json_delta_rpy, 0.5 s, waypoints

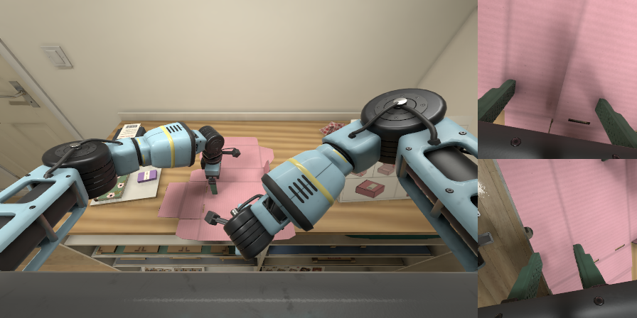R 319 -19 66, 41 -1 -91, 91 -5 41, 44. L 535 93 15, 0 0 -100, -100 1 0, 110. Base. Head 0 46. Camera 113 0 568, 70 0 -72, 0 -100 0

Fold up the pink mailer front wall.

{"right": {"position": {"x": 7.5, "y": 5.9, "z": -47.8}, "rotation": {"roll": -1.3, "pitch": -5.7, "yaw": 2.6}}, "left": {"position": {"x": -1.0, "y": 0.6, "z": -14.0}, "rotation": {"roll": 0.0, "pitch": 0.0, "yaw": -0.2}}, "base": {"forward": 0.1, "left": 0.0, "turn_left": 0.0}}
